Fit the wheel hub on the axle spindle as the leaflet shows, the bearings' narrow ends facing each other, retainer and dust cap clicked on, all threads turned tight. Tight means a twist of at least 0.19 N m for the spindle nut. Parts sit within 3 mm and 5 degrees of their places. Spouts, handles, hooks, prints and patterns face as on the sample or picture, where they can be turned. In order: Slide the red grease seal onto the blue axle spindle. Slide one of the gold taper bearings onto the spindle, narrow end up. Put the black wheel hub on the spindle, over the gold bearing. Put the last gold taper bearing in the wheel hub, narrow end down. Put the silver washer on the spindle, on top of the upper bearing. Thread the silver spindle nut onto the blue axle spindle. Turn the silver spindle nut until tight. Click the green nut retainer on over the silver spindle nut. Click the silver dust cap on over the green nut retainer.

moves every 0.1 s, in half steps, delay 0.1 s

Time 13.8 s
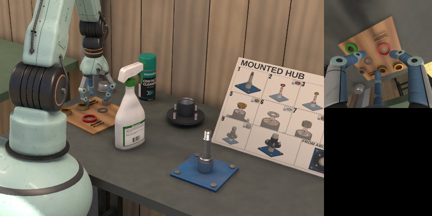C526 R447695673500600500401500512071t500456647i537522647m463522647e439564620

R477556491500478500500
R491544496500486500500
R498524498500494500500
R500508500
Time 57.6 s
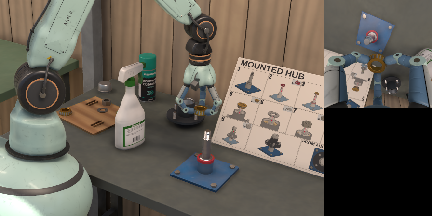C526 R532673602505600495427507568037t500470633i522512632m477512633e462558590

R522514445
R512524470t500503498i496497497m505497497
R504528493
R500518502
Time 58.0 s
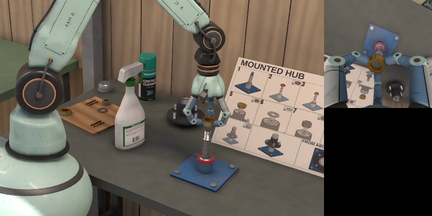C526 R537678592505600495427507568037t500470633i522512632m477512632e467560587

hold
hold
R498512502498500498500
R498524502497500495500
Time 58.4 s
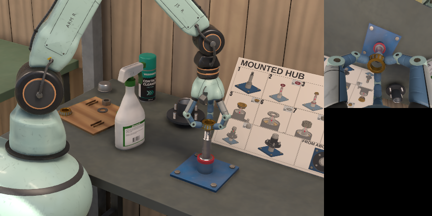C526 R536679592506600494427508568037t500470633i522512632m478512632e467560587

R500528502
R500528502498500498500
R500528500
R500526500
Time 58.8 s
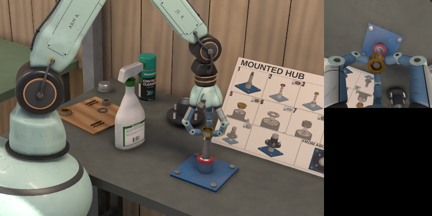C526 R536685593508599493427511568037t500470633i522512632m478512632e470562588

R500528500
R500530500
R498538500i497497499
R498546500
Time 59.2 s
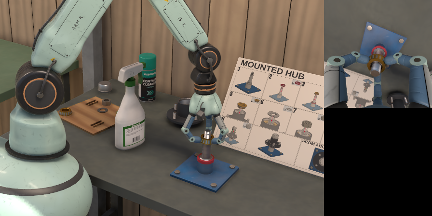C526 R536693593508599493427511568037t500470632i522512632m477512632e475565590

R500546500
R500540498
R498530498
R498522500
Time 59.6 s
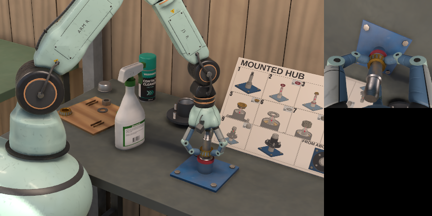C526 R536701593508599493427511568038t500470632i522512632m477512632e480569591

hold
hold
hold
R500500498t500501501i498499500m503498500
Rt500494507i509505510m492505510
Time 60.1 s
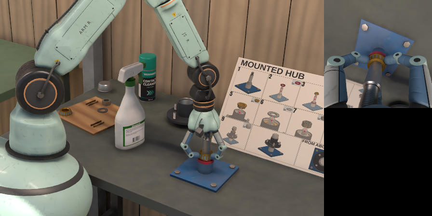C526 R536703593508599493427511568038t500470632i522511632m477512632e481570591

Rt500475515i528517517m472516517
Rt500454513i541525514m459524514
Ri542526506m459525506
Rt500477500m476515498
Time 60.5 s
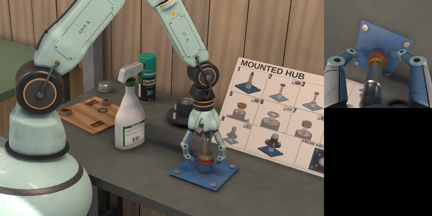C526 R536703593508599493427511568090t500446647i545525649m454526649e481570591

Rt500488498i512507497m489507497
hold
hold
hold
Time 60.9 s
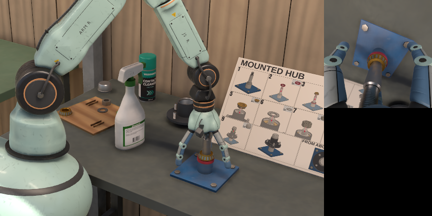C526 R536703593508599493427511568142t500419647i570541647m430540647e482570591

R500478500t500502500i498498500m502499500
R500450500t500513500i489494500m511494500
R500426500i489494500
R500406500502500502500t500510500i490494500m510494500
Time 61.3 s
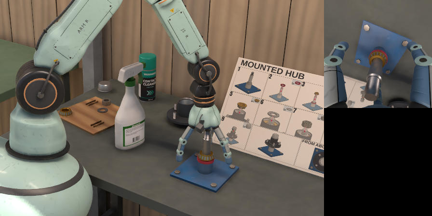C526 R536698593508599493427511568139t500422647i567539647m434539647e478567590

R500400500t500507500i490494500m510494500
R502404502502500502500t500505500i490494500m510494500
R501428516502500502500t500505500i490494500m510494500
R496456538t500506500i496498500m504498500
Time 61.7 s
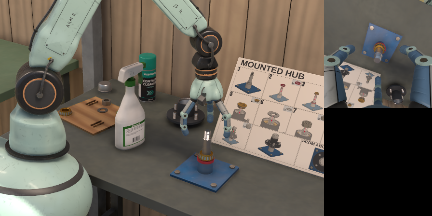C526 R536675593507600494427509568106t500435647i552530647m449530647e464558587

R494484568502500502500t500508500i496498500m504498500
R491504592502500502500t500509500
R489516602502500502500t500501500i493496500m506496500
R488518606504500503500t500511499i479488497m520488497
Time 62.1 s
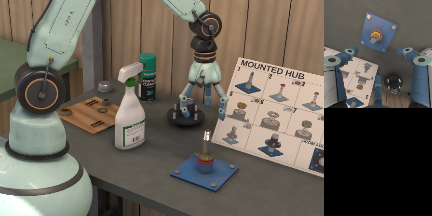C526 R534672610506600495427508568093t500444647i547527647m453527647e464560593

R488518606504500503500t500502500i501500500m499500500
R488518606504500503500i506503500
R488518606504500503500t500497500
R488518606504500503500
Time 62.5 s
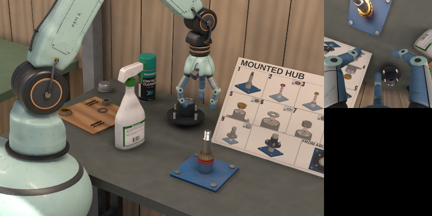C526 R532676630504600496427506568083t500448647i542524647m458524647e467563600

R488518606504500503500
R488518604
R488518606504500501500
R489520602506500501500
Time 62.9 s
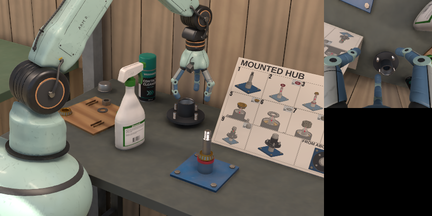C526 R529679654502600497427503568091t500446647i546526646m454527647e470571611

R489526590504500503500
R493532574504498503500
R495538542
R499538512
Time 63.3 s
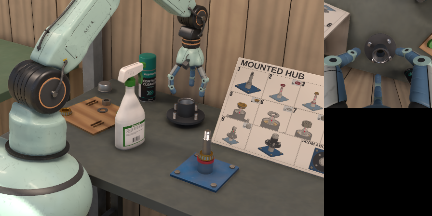C526 R527686675500600499426500568091t500446647i546527646m454527647e474581623

R500524500
R500508498
hold
hold
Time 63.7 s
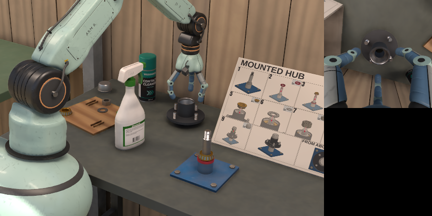C526 R527690676500600500426500568091t500446647i546526646m454527647e474583624

R498514500t500505500i495498500m504498500
R496530499
R496536499t500505500i495497500m504498500
R498534500t500505500i496497500m504498500
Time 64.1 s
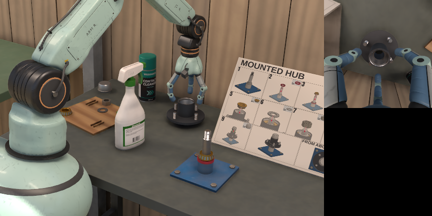C526 R526695676500600500426500568083t500451647i543525646m456525647e475585625

R498526500t500505500i496497500m504498500
R500514502t500505500i496497500m504497500
Rt500505500i496498500m504497500
R500502500t500505500i496498500m504497500
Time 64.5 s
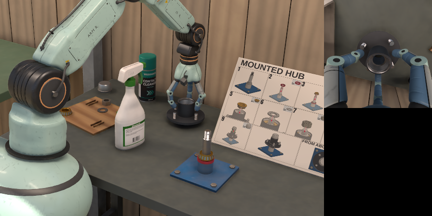C526 R526699676500600500426500568074t500456647i539522646m460523647e476586626

Rt500505500i496498500m505498500
Rt500505500i496498500m505498500
Rt500505500i496498500m505498500
Rt500505500i496498500m505497500
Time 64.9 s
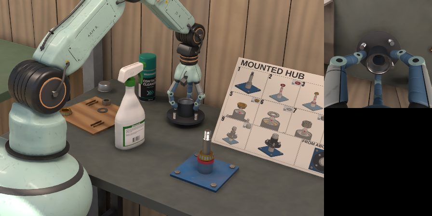C526 R526700676500600500426500568063t500462647i534520647m465520647e476587626

Rt500505500i499499500m505497500
Rt500505500m505497500
Rt500506498i493496498m507496498
Rt500518493i476486491m522487490
Rt500529487i463479481m535479480
Rt500532485i460477477m538478476
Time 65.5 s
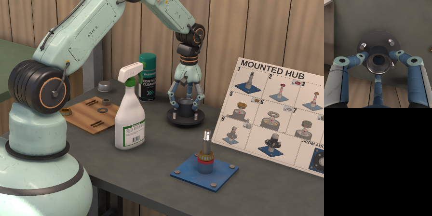C526 R526700676500600500426500568052t500468646i532518646m471517646e476587626

hold
Rt500531485
hold
Ri461479477
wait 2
R500492500
R500486500
R500478500
R498470500
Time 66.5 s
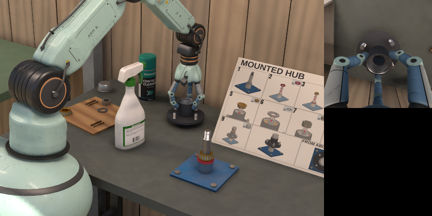C526 R526699676500600500426500568052t500468646i531518646m471517646e476586625

R498474500
R500476500
hold
hold
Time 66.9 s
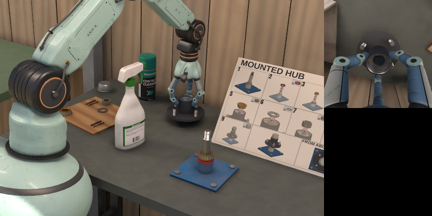C526 R526696676500600500426500568052t500468646i531518646m471517646e475584625

R498476498500502500500
R499458496500504500500
R501442484500506500500
R503438466500508500500
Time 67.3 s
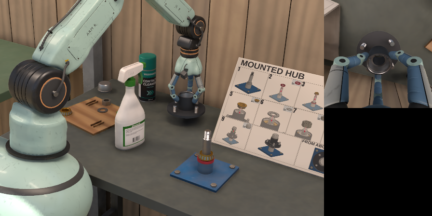C526 R526691675500600500428500569052t500468646i531518646m471517646e474581622

R507440438500512500500
R512446415500514500500
R512448404500514500500
R512452402500516502500
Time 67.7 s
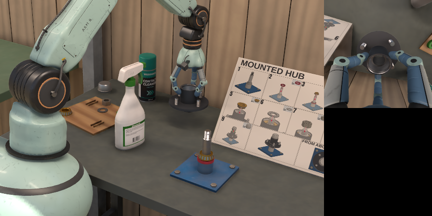C526 R528681663500600500434500575051t500469646i531518646m471517646e471573615

R512454402500516502500m539480477
R512454402498514500500
R512452402498514500500
R512452402500516500500
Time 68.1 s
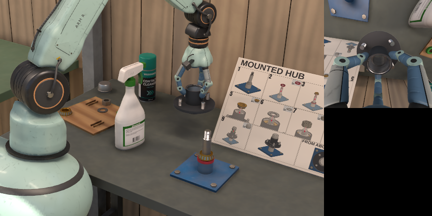C526 R531672641500600501443500582052t500469646i531518646m471517646e467565603

R512452402500516500500
R512452402498514500500
R512452402498514502500
R512454402498514502500
